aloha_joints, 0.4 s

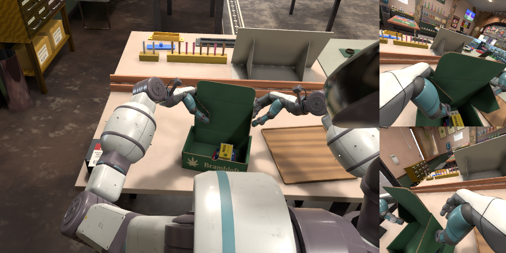R joints 57 23 -31 95 55 -61 46, 793 9 954, -11 73 -67, 99 7 -8, 44, tips 22 26 154, 30 90 154, 6 90 154. L joints 57 36 -23 85 80 -65 22, 803 187 952, -19 -72 -67, -98 18 9, 44, tips 22 -25 153, 30 -90 155, 6 -90 155. Torso joints 490. Base. Camera -138 244 1686, 76 0 -65, 2 -100 3
[0.993, 0.620, -0.401, 1.486, 1.391, -1.138, 0.386, 0.37, 0.022, -0.025, 0.153, 0.030, -0.090, 0.155, 0.006, -0.090, 0.155, 0.993, 0.406, -0.535, 1.654, 0.958, -1.070, 0.807, 0.37, 0.022, 0.026, 0.154, 0.030, 0.090, 0.154, 0.006, 0.090, 0.154, 0.490, 0.000, 0.000, 0.000]

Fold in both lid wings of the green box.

[0.998, 0.618, -0.402, 1.478, 1.394, -1.141, 0.377, 0.33, 0.022, -0.027, 0.153, 0.030, -0.086, 0.155, 0.006, -0.086, 0.155, 0.992, 0.403, -0.537, 1.655, 0.949, -1.068, 0.814, 0.31, 0.022, 0.030, 0.153, 0.030, 0.086, 0.154, 0.006, 0.086, 0.154, 0.490, 0.000, 0.000, 0.000]
